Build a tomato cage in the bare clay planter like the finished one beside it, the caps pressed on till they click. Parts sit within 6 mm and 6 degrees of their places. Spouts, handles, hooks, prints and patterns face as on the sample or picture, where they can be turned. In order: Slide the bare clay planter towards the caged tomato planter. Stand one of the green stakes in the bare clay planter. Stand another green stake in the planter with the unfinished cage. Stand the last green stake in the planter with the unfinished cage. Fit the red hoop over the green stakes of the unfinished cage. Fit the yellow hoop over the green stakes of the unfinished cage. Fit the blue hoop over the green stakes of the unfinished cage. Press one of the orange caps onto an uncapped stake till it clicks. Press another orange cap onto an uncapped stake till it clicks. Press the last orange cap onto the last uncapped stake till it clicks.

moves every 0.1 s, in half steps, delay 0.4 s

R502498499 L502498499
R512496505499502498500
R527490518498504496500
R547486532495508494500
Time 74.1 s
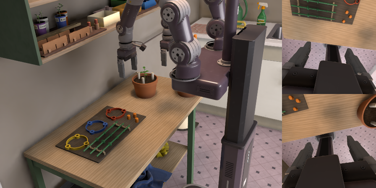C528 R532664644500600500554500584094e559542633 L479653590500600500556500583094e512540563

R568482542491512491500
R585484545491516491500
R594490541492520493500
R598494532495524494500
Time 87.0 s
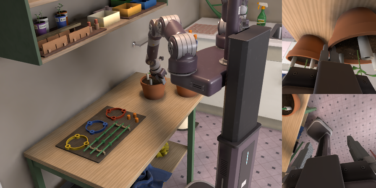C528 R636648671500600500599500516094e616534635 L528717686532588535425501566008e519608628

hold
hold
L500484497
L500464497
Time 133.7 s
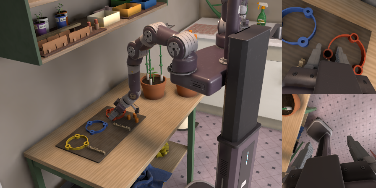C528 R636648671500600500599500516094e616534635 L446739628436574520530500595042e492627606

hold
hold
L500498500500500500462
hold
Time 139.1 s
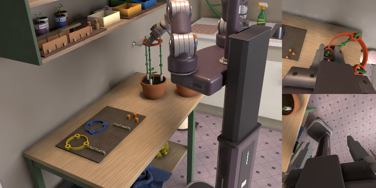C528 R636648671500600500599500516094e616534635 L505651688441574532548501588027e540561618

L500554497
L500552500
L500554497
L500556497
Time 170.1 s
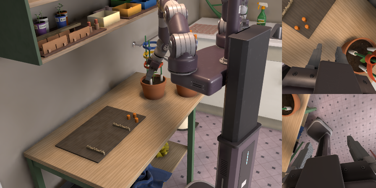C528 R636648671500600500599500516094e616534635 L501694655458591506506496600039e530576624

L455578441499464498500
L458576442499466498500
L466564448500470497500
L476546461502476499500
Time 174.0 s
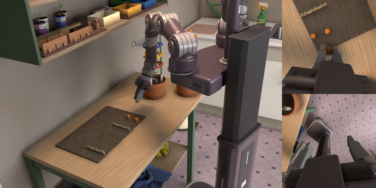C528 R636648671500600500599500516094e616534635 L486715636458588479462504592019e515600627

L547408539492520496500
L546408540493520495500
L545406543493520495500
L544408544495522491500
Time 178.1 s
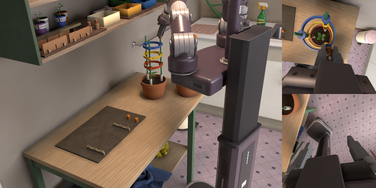C528 R636648671500600500599500516094e617534635 L525643703467592520552500586019e542571626

hold
hold
L496520495
L499504496496500498519
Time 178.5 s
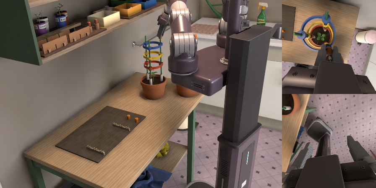C528 R636648671500600500599500516094e617534635 L525644703467592520552500586019e542572626

L499500496
hold
hold
hold
hold
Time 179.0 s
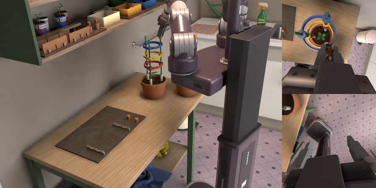C528 R636649671500600500599500516094e616534635 L525644703467593519552501586034e542571626

L500496497
L500480497
L502458493
L503442482500498500500
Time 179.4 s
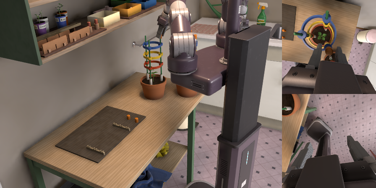C528 R636648671500600500599500516094e616534634 L525644703468593519552501586038e542571625

L502440465497494503500
L494468435492486506500
L484506410489480512500
L477538405490480516500
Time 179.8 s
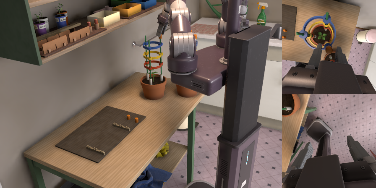C528 R636648671500600500599500516094e616534634 L525641703468593519552501586038e542569624

L472554409492482519500
L470566419495486519500
L468572426495490519500
L469576430497492518500
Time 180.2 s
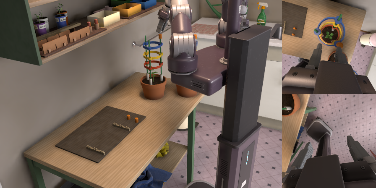C528 R636648671500600500599500516094e616534635 L524633691462592512544507590038e543559618

L468576436500494518500
L468578438501498517500
L466578440500500516500
L466580442501502514500
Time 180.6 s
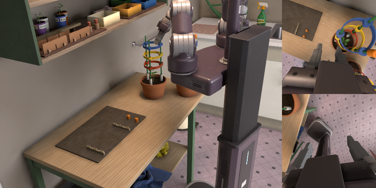C528 R636648671500600500599500516094e616534635 L517647674449586504533516593038e544557615

L465580444500502513500
Re500500500 L466580445500504510500e491550530
L466580445501506507500
L465580444503508503500
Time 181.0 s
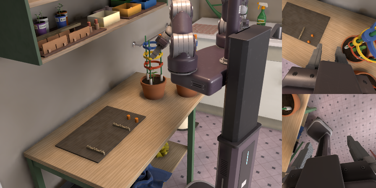C528 R636648671500600500599500516094e616534635 L510664661438579502528520594038e544562618

L465580444503510500500
L465580444502510496500
L466578445502510490500
L466578445502512483500
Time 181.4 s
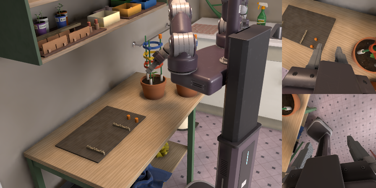C528 R636648671500600500599500516094e616534635 L503681649432573504529522593038e541573624

L466580442502512480500
L469582443504510476500
L470580444503510472500
L473578445503510469500
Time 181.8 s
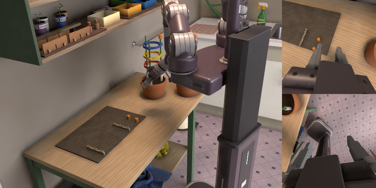C528 R636648671500600500599500516094e616534635 L495699638435575510536520591038e533586626

L476572448504508471500
L481554461504506476500
L489536473505504483500
L496518485502504490500
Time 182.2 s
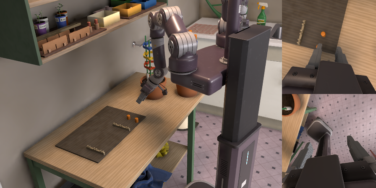C528 R636648671500600500599500516094e616534635 L488717626450585515546511588038e515599622

L499504496500502497500
hold
hold
hold
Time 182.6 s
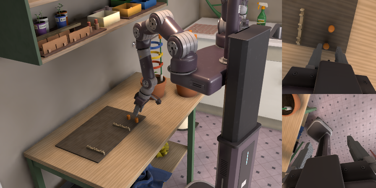C528 R636648671500600500599500516094e616534635 L484730617466592519551501586038e499607612

hold
L493514498
L489528499
L490536500
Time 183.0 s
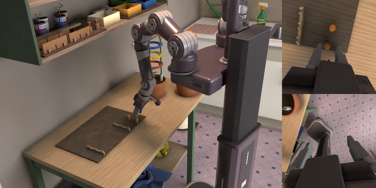C528 R636648671500600500599500516094e616534635 L484730617468593519551500586038e498608612

L493536501
L496532498
L500524497
L503514497
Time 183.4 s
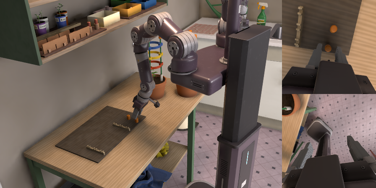C528 R636648671500600500599500516094e616534635 L483733617468593519551500586038e497611611

hold
hold
L499498498500500500492
hold
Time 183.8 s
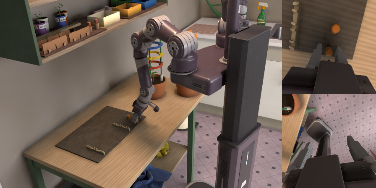C528 R636648671500600500599500516094e616534635 L482741617468593519551500586038e497618610

hold
hold
L500498497500500500470
hold
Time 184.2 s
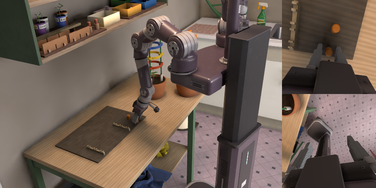C528 R636648671500600500599500516094e616534635 L482741617468593519551500586030e497619610

hold
hold
hold
hold
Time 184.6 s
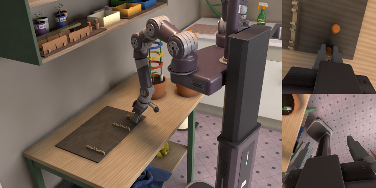C528 R636648671500600500599500516094e616534635 L482741617468593519551500586019e497618610

L502476499
L503452500
L505434509502502499500
L508422519503506497500
L515414537506512498500
L521410555509520498500
L525408562510526497500
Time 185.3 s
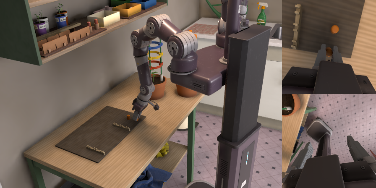C528 R636648671500600500599500516094e616534635 L482736617468593519552500586019e497614611

L529408561510528497500
L531408557510526500500
L531408554507526499500
L531404554504524499500
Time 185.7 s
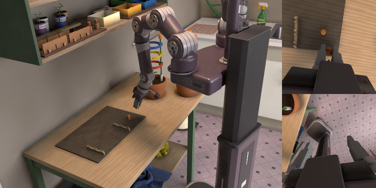C528 R636648671500600500599500516094e616534635 L485719625471592526559496581019e500596612

L532404549502522499500
L532404549500520500500
L531404547497516500500
L529404546497514500500
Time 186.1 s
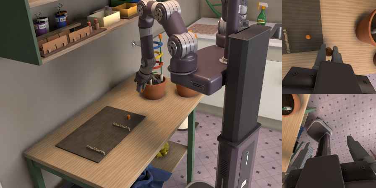C528 R636648671500600500599500516094e616534635 L492699638478590537573491568019e507578611

L531404544496512498500
L531402547494512499500
L529402549493510501500
L526406551493506501500
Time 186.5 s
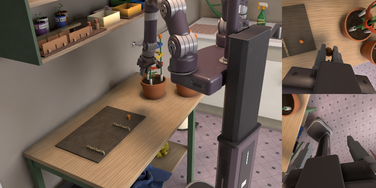C528 R636648671500600500599500516094e616534635 L498679648483590539582491557019e517560606

L523408556493504501500
L519414562493504501500
L514422568494502502500
L506442580498500504500
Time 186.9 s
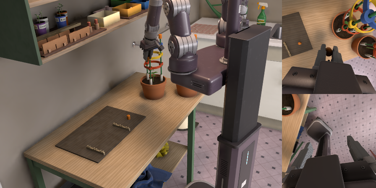C528 R636648671500600500599500516094e616534635 L504659658486592537586493550019e525548599

L494464585502500506500
L490488570504500505500
L491504546504500505500
L494506521
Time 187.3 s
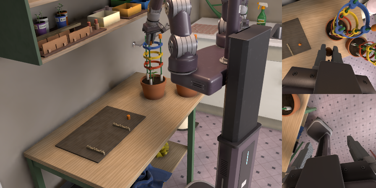C528 R636648671500600500599500516094e616534635 L509640671486594532587497548019e530545599

hold
hold
hold
L499510498
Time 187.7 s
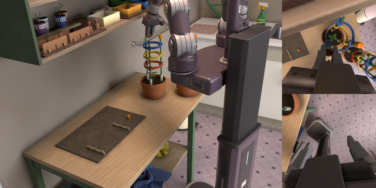C528 R636648672500600500599500516094e616534635 L508637687482593532587500549019e530551607

L497520503498500501500
L496522501
L496518498
L499516496
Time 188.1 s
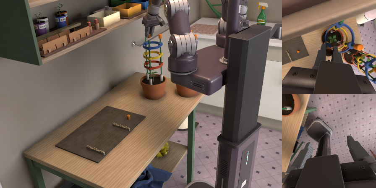C528 R636648671500600500599500516094e616534635 L507637687482593533587500549019e529551608

L501512494
L501506494
L499502496502500499500
hold
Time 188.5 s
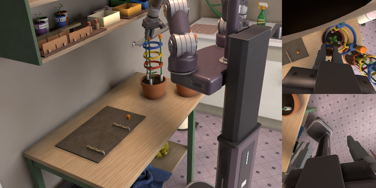C528 R636648671500600500599500516094e616534635 L507642688481593532587501549019e529554610

hold
L499504498
L499510498
L499516498
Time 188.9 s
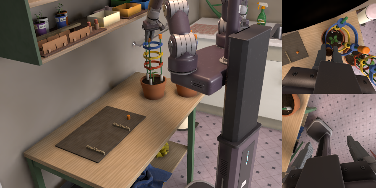C528 R636648671500600500599500516094e616534635 L507644688482593532587500549019e529554610

L499524498
L497530497
L497536497
hold
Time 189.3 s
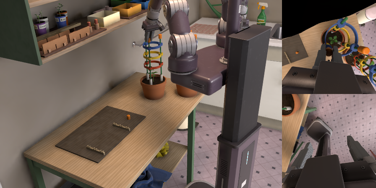C528 R636648671500600500599500516094e616534635 L507644688482593533587500549019e529554611

L496536495
hold
hold
L498518494
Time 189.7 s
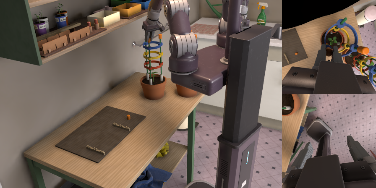C528 R636648671500600500599500516094e617534635 L507644688481592535587499549019e529555611

L498504491494500499519
L498502494
hold
L500496497
hold
